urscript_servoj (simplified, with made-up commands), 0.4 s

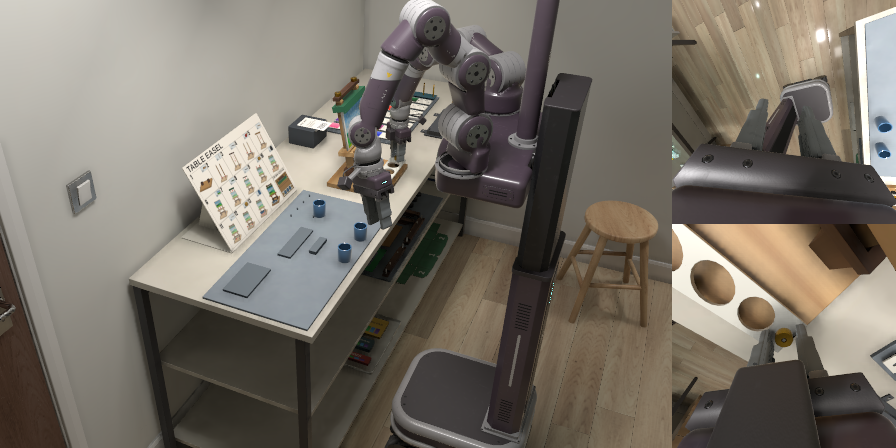R joints 34 76 26 50 0 27 -85, 443 -443 857, 0 0 -100, 78 -62 0, 31. L joints 47 7 25 124 -27 33 -142, 192 410 1160, -25 9 -96, 84 -47 -27, 40. Torso joints 912. Base. Camera -298 1761 2112, 34 -76 -56, -91 -41 0
right: servoj([0.5865, 1.3298, 0.4551, 0.8760, -0.0015, 0.4785, -1.4822])
right: rq_move(172)
left: servoj([0.8225, 0.1265, 0.4314, 2.1674, -0.4718, 0.5755, -2.4840])
left: rq_move(146)
set_torso([0.912])
set_base([0.000, 0.000, 0.0000])

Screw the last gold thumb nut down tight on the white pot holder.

right: servoj([0.5868, 1.3320, 0.4513, 0.8761, -0.0027, 0.4803, -2.3395])
set_base([0.000, 0.000, -0.0001])
